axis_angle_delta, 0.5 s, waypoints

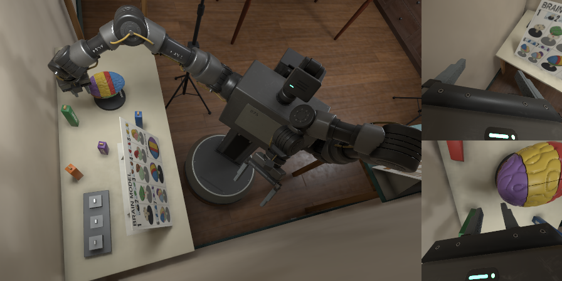R 377 -731 952, -11 -1 -99, -83 55 8, 40. L 413 59 1177, 71 0 -71, -31 -90 -32, 110. Base. Camera 713 -112 1955, -43 -4 -90, -51 84 21

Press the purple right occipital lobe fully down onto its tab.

right position: -0.8 -0.1 0.2; rotation: -0.87 -0.36 0.34 0.1
left position: 0.0 0.0 0.0
base: 0.0 0.0 0.0
